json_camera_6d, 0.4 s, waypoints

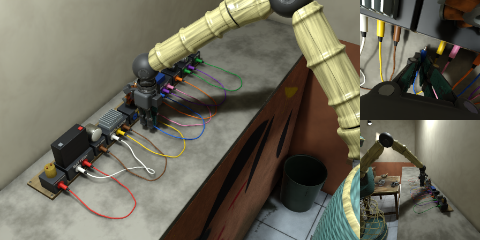R -109 3 1464, -1 73 68, 54 -56 62, 10. Base. Camera 2053, 0 -74 -67
{"arm": {"position": [-0.109, 0.003, 1.464], "rotation": [-0.839, -0.378, 0.392, 0.544, -0.565, 0.620], "gripper": 0.010}, "base": [0.000, 0.000, 0.000]}

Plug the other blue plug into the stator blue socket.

{"arm": {"position": [-0.118, -0.002, 1.469], "rotation": [-0.839, -0.378, 0.392, 0.544, -0.565, 0.620], "gripper": 0.000}, "base": [0.000, 0.000, 0.000]}
